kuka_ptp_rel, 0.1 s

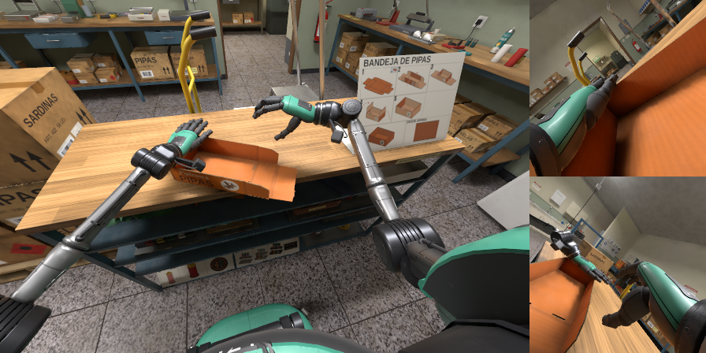R joints 33 24 0 87 96 -70 -62, 582 -165 984, 33 64 -70, 31 62 72, 80, tips 15 -1 124, 21 94 126, 4 94 125, -12 96 122, -28 96 106. L joints 43 26 -45 88 17 -35 26, 656 58 867, 46 -18 -87, -79 35 -50, 29, tips 56 -104 74, 27 -144 97, 4 -153 102, -18 -145 97, -40 -123 86. Torso joints 248. Base. Camera 129 -22 1297, 63 -19 -75, -26 -96 3

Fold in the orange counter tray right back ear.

R: PTP_REL {A1 -0.82, A2 -0.04, A3 0.24, A4 0.45, A5 0.13, A6 0.10, A7 -0.41}
R: GRIP(62.1)
R: SET_thumb({thumb_x 0.0, thumb_y 5.2, thumb_z 0.0})
R: SET_index({index_x 0.0, index_y -4.8, index_z 0.0})
R: SET_middle({middle_x 0.0, middle_y -6.0, middle_z 0.0})
R: SET_ring({ring_x 0.0, ring_y -6.0, ring_z 0.0})
R: SET_little({little_x 0.0, little_y -5.0, little_z 1.0})
L: PTP_REL {A1 0.88, A2 0.94, A3 -0.36, A4 2.50, A5 0.30, A6 -2.34, A7 1.01}
L: GRIP(29.5)
